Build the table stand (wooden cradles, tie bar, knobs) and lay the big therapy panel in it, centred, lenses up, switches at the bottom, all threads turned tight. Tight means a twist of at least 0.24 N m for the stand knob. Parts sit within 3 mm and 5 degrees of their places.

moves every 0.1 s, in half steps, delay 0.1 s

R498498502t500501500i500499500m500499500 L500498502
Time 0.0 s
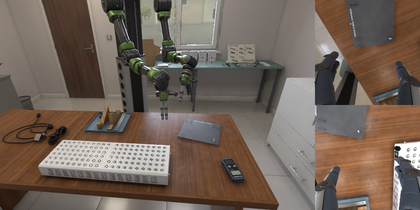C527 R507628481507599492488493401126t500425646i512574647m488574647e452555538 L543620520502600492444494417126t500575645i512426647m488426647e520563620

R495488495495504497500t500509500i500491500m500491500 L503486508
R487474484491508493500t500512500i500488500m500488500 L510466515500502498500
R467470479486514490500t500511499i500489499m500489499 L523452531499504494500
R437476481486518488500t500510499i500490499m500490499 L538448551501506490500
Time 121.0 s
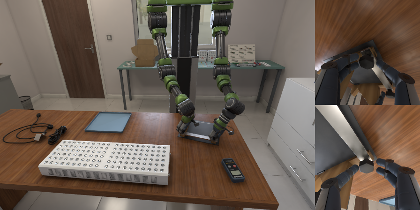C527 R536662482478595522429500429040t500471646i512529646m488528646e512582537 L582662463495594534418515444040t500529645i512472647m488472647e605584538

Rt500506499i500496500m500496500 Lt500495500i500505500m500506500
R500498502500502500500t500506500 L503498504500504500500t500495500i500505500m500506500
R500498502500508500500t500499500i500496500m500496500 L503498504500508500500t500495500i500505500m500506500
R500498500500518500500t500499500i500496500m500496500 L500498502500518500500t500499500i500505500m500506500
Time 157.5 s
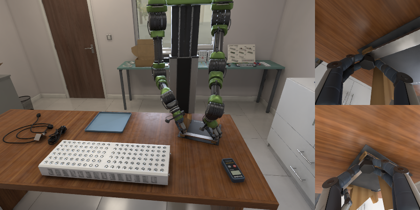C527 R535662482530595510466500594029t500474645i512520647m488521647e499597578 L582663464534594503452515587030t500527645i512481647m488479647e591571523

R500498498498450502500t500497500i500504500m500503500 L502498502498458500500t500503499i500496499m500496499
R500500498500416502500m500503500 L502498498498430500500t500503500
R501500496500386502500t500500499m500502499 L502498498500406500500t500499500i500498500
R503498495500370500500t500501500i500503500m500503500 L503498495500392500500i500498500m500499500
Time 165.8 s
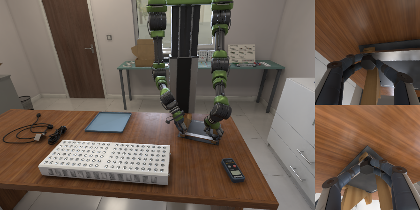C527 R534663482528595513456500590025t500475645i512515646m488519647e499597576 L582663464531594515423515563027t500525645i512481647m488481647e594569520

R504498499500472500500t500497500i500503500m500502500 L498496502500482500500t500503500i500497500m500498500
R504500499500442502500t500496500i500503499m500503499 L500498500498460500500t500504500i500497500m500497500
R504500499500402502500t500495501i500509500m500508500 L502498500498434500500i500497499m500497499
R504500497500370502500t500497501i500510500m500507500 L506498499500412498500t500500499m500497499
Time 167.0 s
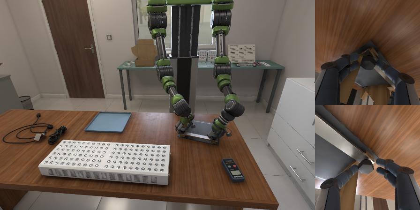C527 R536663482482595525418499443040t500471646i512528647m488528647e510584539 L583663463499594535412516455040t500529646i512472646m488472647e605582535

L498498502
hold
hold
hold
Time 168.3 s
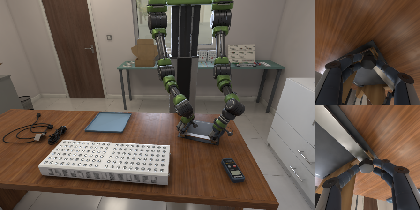C527 R536662482482595525417499444029t500474646i512520647m488519647e510583538 L583663464500594535411516456030t500528645i512480646m488480647e604582535

R494500501498628498500t500510497i500496498m500495498 L494496501500596500500t500500501i500501500m500501499
R494498501498632498500t500515495i500493497m500491496 L494496503500598502500t500495499i500503499m500504499
R494498501500634500500t500515495i500491497m500490496 L494496503500600502500t500490497i500507497m500509497
R494496501500628498500 L494496503500594502500t500487496i500510497m500511497
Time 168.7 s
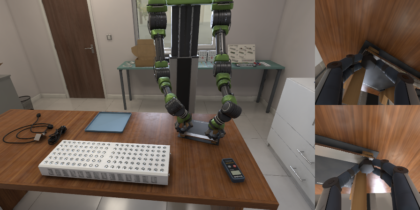C527 R535663482504595530401499516026t500475645i512518646m488517646e502592554 L583663464518594529402516510028t500526645i512481647m488482646e600574524

R494496501500592498500m500491497 L494496503500570500500i500509497
R496496501498554498500 L496494503500540500500i500510497m500510497
hold
hold
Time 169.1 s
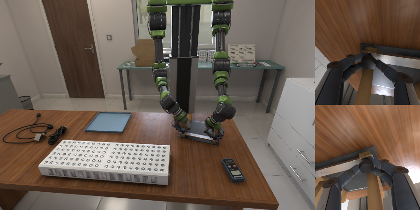C527 R535663483519595525419500559025t500476645i512518646m488517646e501595564 L582663464527594521411516544026t500525645i512482646m488483646e597571521

Lt500491498i500509497m500509497
Lt500490497m500510497
R498496498498496502500t500507498i500496498m500495498 Lt500495499i500505499m500505499
Rt500499500i500499500m500499500 L496496503500498500500t500499500i500501500m500501500
R497496496498486500500t500498500i500501500m500502500 L498496502500492500500t500501500i500499500m500499500
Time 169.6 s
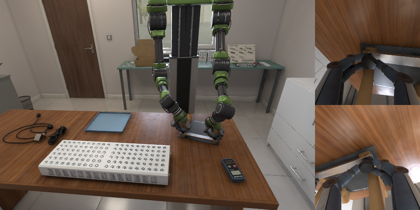C527 R535663483520595524422500562026t500476645i512519646m488517646e500595565 L582663464527594521412515546026t500525645i512482646m488483647e596570521

R497498496498472500500t500497500i500503500m500503500 L498498500500480500500t500503500i500497500m500497500
R500498498500442500500t500497500i500504500m500504500 L500498500500458500500t500504499i500497499m500497499
R502500498500402502500t500496500i500507500m500508500 L502498500500428500500t500504500i500492499m500492499
R506500499500370502500t500498500m500508499 L504498499500404500500t500502500i500493500m500492499
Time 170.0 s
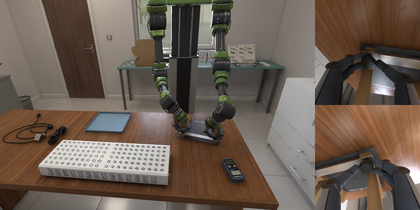C527 R535663482515595527412500547034t500472645i512522646m488522647e501593558 L582663463525594524407516534034t500529645i512478646m488478647e598571522

R508498501500352500500t500501500m500505500 L506498501500390500500t500499501
R508496503500346500500t500501500i500502500 L507498503500386500500m500498500
R507494505502344500500 L507498503500386500500
R505494505502368500500 L505498503498404500500
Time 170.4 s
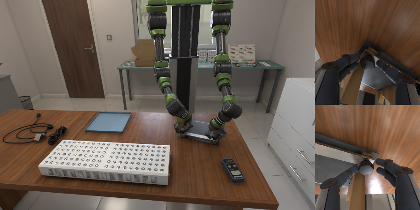C527 R535663482493595529402499481040t500470645i512527647m488528647e506588545 L582663463510594534403516484040t500529645i512472647m488472646e602578528

R505494505502414500500 L501498504498438500500
Lt500501500
R500498502 L498498502500490500500
hold
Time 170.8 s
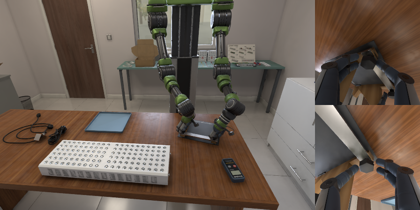C527 R536662482478595521429499430040t500471645i512527647m488528647e512582537 L583663463495594534418516445040t500529646i512472647m488472646e605584537

hold
Rt500504500i500496500m500495500 Lt500496500i500504500m500504500
R500498500500502500500t500505500i500495500 Lt500495500i500505500
R500498502500506500500t500505500i500495500m500495500 L500498502500504500500t500495500i500505500m500504500
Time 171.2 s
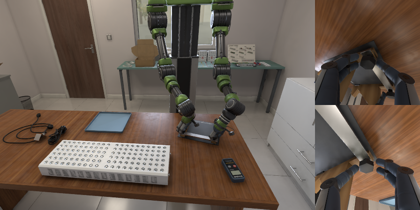C527 R536663482478595521429499429039t500472645i512527647m488527647e512582537 L583663463495594534418516445039t500529646i512473647m488473646e605584537

R500500500500516500500t500499500i500495500m500495500 L500498502500512500500t500495500i500505500m500504500
R498500500500542498500t500499500i500495500m500495500 L498498502500532500500t500500499i500505500m500504500
R496500499500572498500i500495500m500495500 L498498502500554500500t500501500i500505500m500504500
R494498501500600500500i500501500m500495500 L496498503500576500500i500505500m500499500
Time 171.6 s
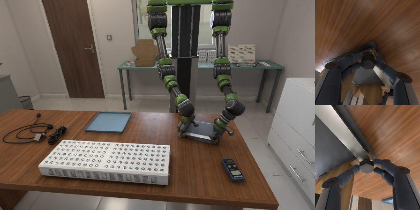C527 R536663482480595523424499435031t500473646i512521647m488521647e512582537 L583663463497594535415516450030t500525646i512479647m488477646e605583536

R492498503500618500500t500503499i500499499m500498499 L494498503500590500500t500496499i500502499m500501499
R494498503500628500500t500509498i500495499m500495498 L494498503500596500500t500491498i500505498m500504499
R494498503500632498500t500514496i500491497m500492497 L493498505500598502500m500505499
R494498503500632498500t500514496i500491498m500491497 L495496507500600502500t500494498i500503499m500503499
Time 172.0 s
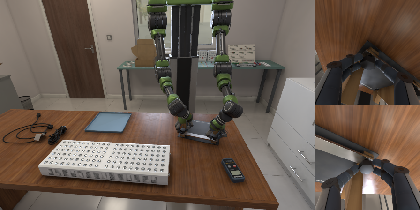C527 R535663482495595531401499488029t500473645i512519646m488519647e505588546 L582663463512594532402516491028t500525645i512481646m488479646e602577527

R494496503498626498500t500514496m500490497 L497496508500596502500t500493498i500503499m500503499
R496496501498592498500 L499496508500570500500t500492498i500505499m500504499
R496496501498554498500i500491497 Lt500490497i500506498m500505499
Rt500513496 Lt500489497i500507498m500506499
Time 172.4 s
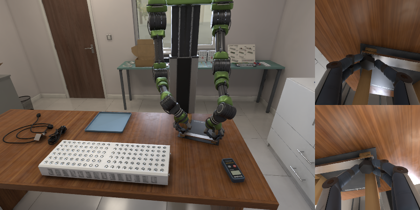C527 R535663482516595527415500553026t500475645i512518646m488518646e501594562 L582663463526594522410515541027t500524645i512481646m488480646e597571521

Lt500488496i500508497m500508498
Li500509497
hold
R498496498498498502500t500507498i500495498m500495498 Lt500494499i500504499m500504499
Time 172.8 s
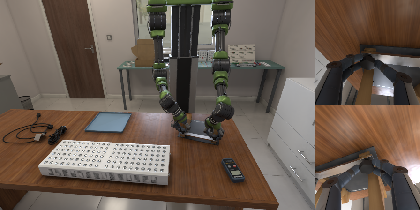C527 R535663482520595525421500562026t500475645i512518646m488518646e500595564 L582663463528594520413515547026t500524645i512482646m488480646e596570521

R498496498498496502500t500501500i500499500m500499500 Lt500501500i500500501m500500501
R500496498498486502500t500499500i500502500m500502500 L503496504500490500500t500502500i500498500m500498500
R500496498498472500500t500498500i500503500m500503500 L503496504500478500500t500503500i500497500m500497500
R502498498500442500500t500497500i500504500m500504500 L502498502500456500500t500503500i500496500m500496500
R504500497500404502500t500495500i500507500m500508500 L504498501500428500500t500503500i500496500m500496500
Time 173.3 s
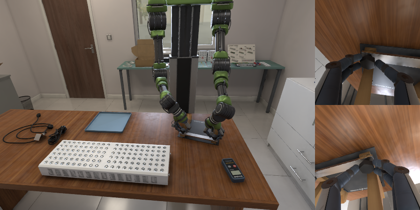C527 R535663482516595526414500551032t500472646i512521646m488522647e501594561 L582663464526594523409515539033t500527645i512478647m488477647e597571521

R506500499500372502500t500497500i500507500 L506500499500404500500t500501500
R508498501500352500500t500501500 L506498499500388500500i500497500m500497500
R508496503502346500500t500502500m500501500 L506498499500384500500i500496500
R507494505502344500500 L505496503500382500500
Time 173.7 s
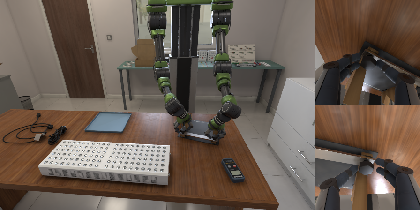C527 R535663482496595530400499491041t500470646i512527646m488528647e504589549 L582663463513594532402516493037t500529645i512475647m488474647e601575526

R507494505502370500500 L505496503500402500500m500499500
R505494505502416498500 L501498504498436500500
R503496504
L498498502
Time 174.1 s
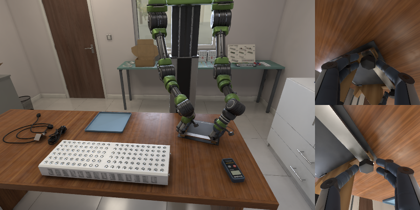C527 R536663482479595522427499432040t500471646i512528646m488528647e512583537 L583663463496594535417516447039t500529645i512472647m488473647e605583536

R498498500500496500500 L498498502500498500500
hold
hold
Rt500504500i500496500m500495500 Lt500496500i500505500m500504500
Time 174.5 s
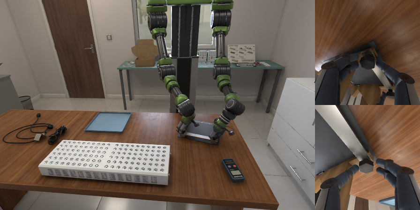C527 R536663482478595522429500429040t500471646i512528646m488528647e512582537 L583663463495594534418516445039t500529645i512472647m488473647e605584537

R500500502500502500500t500505500i500495500m500494500 Lm500505500
R500500502500504500500t500505500m500494500 L500498502500502500500t500495500i500505500m500505500
R500500502500506500500t500500499i500496500m500494500 L500498502500506500500t500501500i500505500m500505500
R498498502500510500500t500499500i500496501m500494500 L500498502500510500500t500501500i500505500m500505500
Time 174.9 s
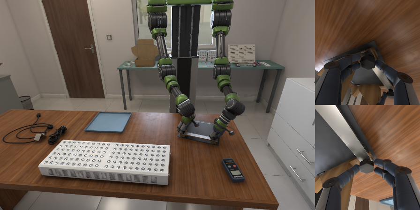C527 R536663482478595522429500430031t500474646i512523646m488522647e512582536 L583663463495594534418516445032t500526646i512477647m488477647e605584537

R498498502500518500500i500496501m500494500 L498498502500518500500i500505500m500505500
R498498502500536500500i500495500m500499499 L498498502500534500500i500506500m500505500
R498500502500554500500t500504499i500497499m500495498 L496498503500554500500i500503500m500500499
R496500503500576500500t500513496i500491496m500489496 L496498503500576500500t500492498i500506498m500506498
